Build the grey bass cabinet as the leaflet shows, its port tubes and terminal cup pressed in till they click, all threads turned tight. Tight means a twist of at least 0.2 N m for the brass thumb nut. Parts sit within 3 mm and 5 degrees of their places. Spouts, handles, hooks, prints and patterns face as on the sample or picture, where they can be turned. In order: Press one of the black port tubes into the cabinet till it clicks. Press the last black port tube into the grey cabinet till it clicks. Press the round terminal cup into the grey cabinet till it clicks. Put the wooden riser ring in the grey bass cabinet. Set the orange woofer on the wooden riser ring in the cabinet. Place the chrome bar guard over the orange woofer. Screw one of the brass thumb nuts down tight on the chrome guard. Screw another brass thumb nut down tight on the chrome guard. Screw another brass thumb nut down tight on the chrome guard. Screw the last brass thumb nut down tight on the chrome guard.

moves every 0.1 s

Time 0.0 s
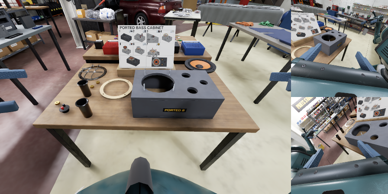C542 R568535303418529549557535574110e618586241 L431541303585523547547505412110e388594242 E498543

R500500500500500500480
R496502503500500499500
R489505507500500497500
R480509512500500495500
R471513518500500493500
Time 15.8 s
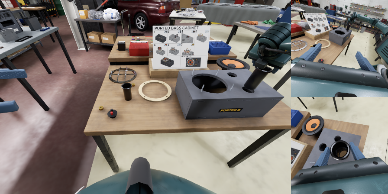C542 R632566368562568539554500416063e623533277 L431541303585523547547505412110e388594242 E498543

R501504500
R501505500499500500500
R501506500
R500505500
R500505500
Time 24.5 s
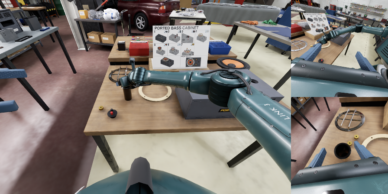C542 R472601392457560568585500553090e555550314 L431541303585523547547505412110e388594242 E498543

R501510507
R500514506
R499513503
R500512501
R501508501
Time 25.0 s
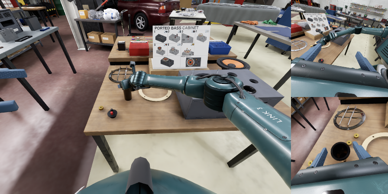C542 R472608394457560567585500553082e552553313 L431541303585523547547505412110e388594242 E498543

R500504500
hold
hold
R500500500500500500470
hold
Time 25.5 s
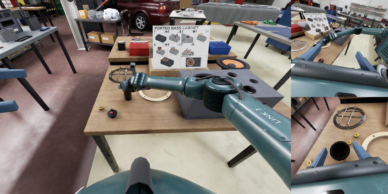C542 R472609394457560568585500553078e552554313 L431541303585523547547505412110e388594242 E498543

hold
hold
hold
hold
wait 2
R501492500
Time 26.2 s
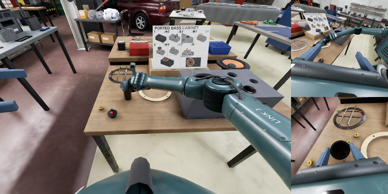C542 R472609394457560568585500553061e552554313 L431541303585523547547505412110e388594242 E498543

R503483500
R513474501500502500500
R524469502500505500500
R534467503500507500500e529478502
R540467503500508500500e532478500
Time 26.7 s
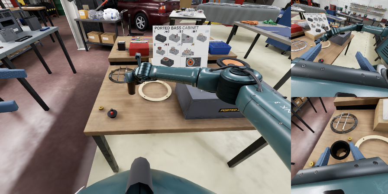C542 R482595395462560570588500547061e562546314 L431541303585523547547505412110e388594242 E498543

R542468503500509500500e532480497
R542468503500509500500e531481496
R542467503500509500500e530481493
R542468503500509500500e528483492
R543467504500509499500e527482490
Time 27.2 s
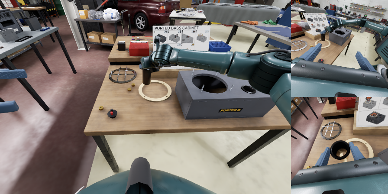C542 R503579396473560575594500533061e579536311 L431541303585523547547505412110e388594242 E498543

R543469503500509499500e524482490
R544470503500509500500
R545473503500509500500
R548476503500509500500
R549478503500509500500
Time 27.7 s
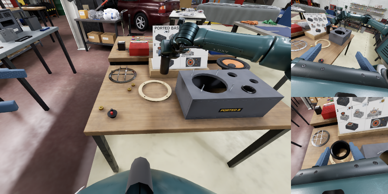C542 R527563398487560579599500517061e592528305 L431541303585523547547505412110e388594242 E498543

R550482504500509500500
R551485504500510500500e519493487
R553489504500510500500e519494486
R554492503500509500500e519498486
R553496503500509500500e517500487
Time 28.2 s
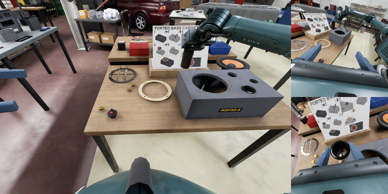C542 R558554400502560580600500498061e603526298 L431541303585523547547505412110e388594242 E498543

R554498503500510500500
R552500503500509500500
R553499504500509500500
R553500503500509500500
R554500503500509500500
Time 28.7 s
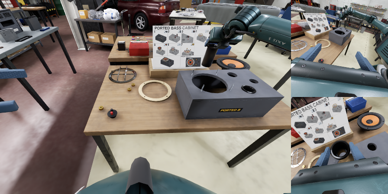C542 R588554401516560578598500480061e611527291 L431541303585523547547505412110e388594242 E498543

R554500503500509500500e508500491
R552500503500509500500
R552500503500509500500
R552501503500509500500
R553502502500509500500
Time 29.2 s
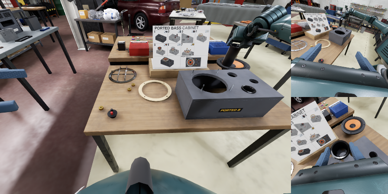C542 R614554403528560575594500465061e613528289 L431541303585523547547505412110e388594242 E498543

R548505502500509500500
R529515501500507500500
R510524501500504499500
R502521501500502499500
R500513500
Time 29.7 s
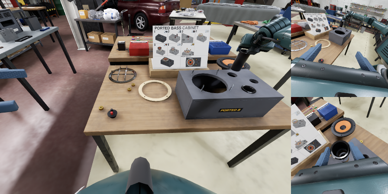C542 R631562403537560571589500454061e613532290 L431541303585523547547505412110e388594242 E498543

hold
hold
hold
R500500500
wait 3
R500501500
R500503500
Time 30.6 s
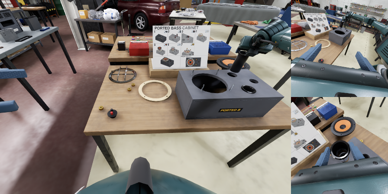C542 R631563403537560571589500454061e613533290 L431541303585523547547505412110e388594242 E498543

R500505500
R500505500
R500505499
R500505499
R500505500
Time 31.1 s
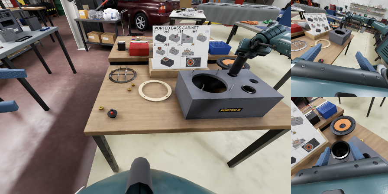C542 R631566403537560571589500454061e613534290 L431541303585523547547505412110e388594242 E498543

R500504500500500499500
R500504500
R500505500
R500505500
R500505500
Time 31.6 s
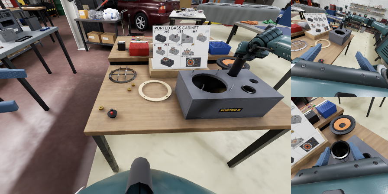C542 R631569403537560571589499454061e613535290 L431541303585523547547505412110e388594242 E498543

R500505500
R500505500
R500505500
R500504500e500498499
R500503500
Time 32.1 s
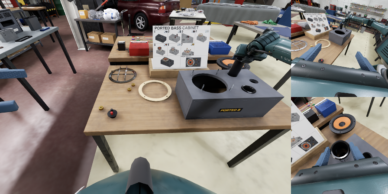C542 R631572403537560571589499454061e613535290 L431541303585523547547505412110e388594242 E498543

hold
hold
hold
R500507500
R501515500
